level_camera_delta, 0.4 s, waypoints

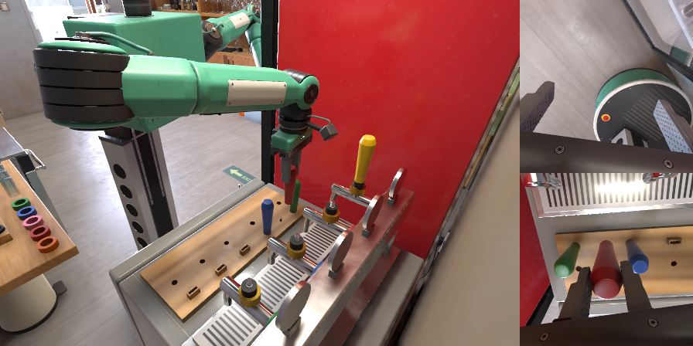R 72 386 585, 0 100 1, -58 0 -82, 31. L 54 600 1249, 0 100 -1, 2 -1 -100, 110. Base. Camera 1431, 0 55 84, 100 1 0

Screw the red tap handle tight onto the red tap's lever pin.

R546395407500474500490 L500500500500500500500 B500500500
